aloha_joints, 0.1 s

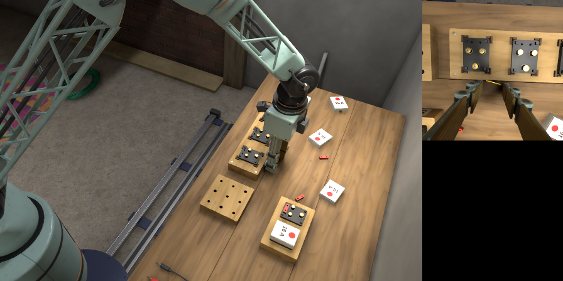R joints 43 40 99 0 41 -129, 607 -547 27, 0 0 -100, 100 -8 0, 50. Torso joints 50. Base. Camera -80 -690 886, 58 32 -75, 48 -88 0
[0.759, 0.696, 1.723, 0.003, 0.724, -2.248, 0.29, 0.050, 0.000, 0.000, 0.000]

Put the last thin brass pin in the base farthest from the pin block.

[0.759, 0.696, 1.728, 0.003, 0.716, -2.248, 0.29, 0.050, 0.000, 0.000, 0.000]
